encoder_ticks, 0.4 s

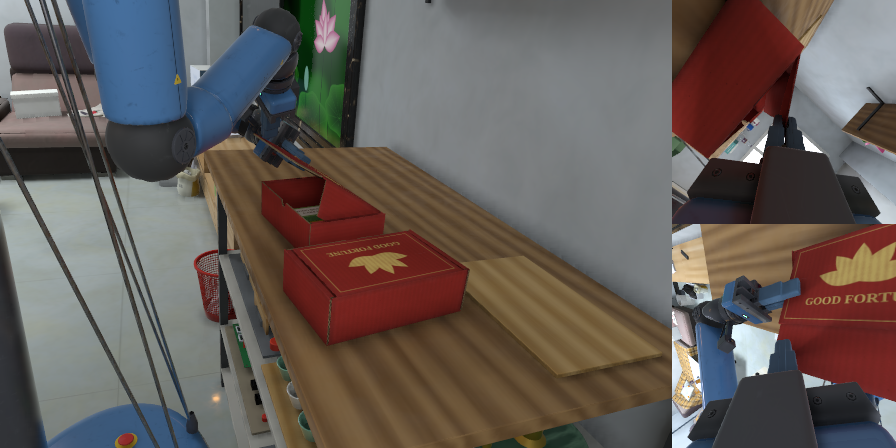R joints -34 -3 119 17 -87 39, 394 80 195, 22 51 -83, 5 -86 -52, 0. L joints 14 9 66 77 -96 14, 475 94 121, 9 -98 -19, 52 -11 85, 7. Torso joints 751. Base. Camera -57 -802 431, 53 75 -39, 83 -55 7
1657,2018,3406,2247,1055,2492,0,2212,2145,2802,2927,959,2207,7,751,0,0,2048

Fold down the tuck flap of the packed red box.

1644,1982,3349,2245,1148,2474,0,2212,2148,2795,2928,958,2205,0,751,0,0,2048
